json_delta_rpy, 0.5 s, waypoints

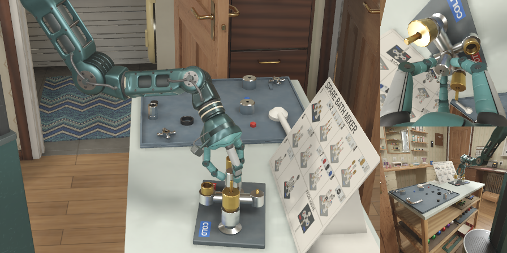R 277 -500 124, 15 -23 -96, 43 89 -14, 33, tips 0 -26 153, 22 13 153, -21 12 153. Base. Camera -717 -1299 956, 64 60 -48, 68 -73 -1

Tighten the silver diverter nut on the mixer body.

{"arm": {"position": {"x": 0.9, "y": -0.6, "z": -0.5}, "rotation": {"roll": 14.0, "pitch": -7.1, "yaw": -58.6}, "grip": 0.09, "thumb": {"thumb_x": 0.0, "thumb_y": 25.5, "thumb_z": -12.7}, "index": {"index_x": -31.4, "index_y": -17.8, "index_z": -19.3}, "middle": {"middle_x": 29.3, "middle_y": -17.0, "middle_z": -20.0}}}
